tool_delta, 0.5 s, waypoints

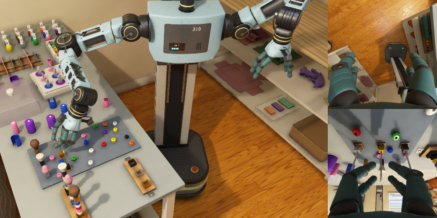R -369 973 854, -50 81 -29, 51 0 -86, 25, tips 19 -21 131, 19 21 131, -19 21 131, -19 -21 131. L 426 715 995, 0 100 0, -99 0 -10, 112, tips 19 66 131, 19 -66 131, -19 -66 131, -19 66 131. Base. Camera 1076, 2 68 74, 100 -4 0

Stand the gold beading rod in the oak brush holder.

R526499530499500499499t500500500i500500500m500500500r500500500 L500500500500500500500 B500500500
